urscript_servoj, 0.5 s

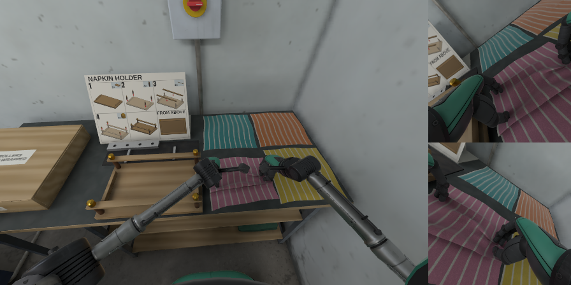R joints 1 36 -17 107 24 -57 28, 456 -230 15, -1 13 -99, 100 0 0, 7, tips 15 33 123, 24 55 125, 6 56 124, -10 41 61, -21 40 55. L joints 27 12 -56 93 -1 -72 61, 456 -42 17, -1 -10 -99, -100 0 1, 48, tips 15 -17 124, 23 -78 126, 6 -82 126, -10 -40 66, -21 -39 60. Torso joints 336. Base. Head -4 44. Camera 100 -6 593, 69 -5 -73, -7 -100 0
servoj([0.0129, 0.6230, -0.2898, 1.8657, 0.4183, -0.9866, 0.4891]) # right
rq_move(236) # right
set_thumb([0.015, 0.033, 0.123]) # right
set_index([0.024, 0.055, 0.125]) # right
set_middle([0.006, 0.056, 0.124]) # right
set_ring([-0.010, 0.041, 0.061]) # right
set_little([-0.021, 0.040, 0.055]) # right
servoj([0.4676, 0.2072, -0.9797, 1.6151, -0.0207, -1.2571, 1.0571]) # left
rq_move(127) # left
set_thumb([0.015, -0.017, 0.124]) # left
set_index([0.023, -0.078, 0.126]) # left
set_middle([0.006, -0.082, 0.126]) # left
set_ring([-0.010, -0.040, 0.066]) # left
set_little([-0.021, -0.039, 0.060]) # left
set_torso([0.336])
set_base([0.000, 0.000, 0.0000])
set_head([-0.0695, 0.7683])

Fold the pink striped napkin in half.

servoj([0.0126, 0.6223, -0.2906, 1.8633, 0.4190, -0.9855, 0.4888]) # right
rq_move(232) # right
set_thumb([0.015, 0.032, 0.124]) # right
set_index([0.024, 0.056, 0.126]) # right
set_ring([-0.010, 0.041, 0.064]) # right
set_little([-0.021, 0.040, 0.057]) # right
servoj([0.4698, 0.2142, -0.9703, 1.6662, -0.0139, -1.2995, 1.0474]) # left
rq_move(110) # left
set_thumb([0.015, -0.012, 0.124]) # left
set_index([0.023, -0.081, 0.126]) # left
set_middle([0.006, -0.082, 0.125]) # left
set_base([0.000, 0.000, 0.0001])
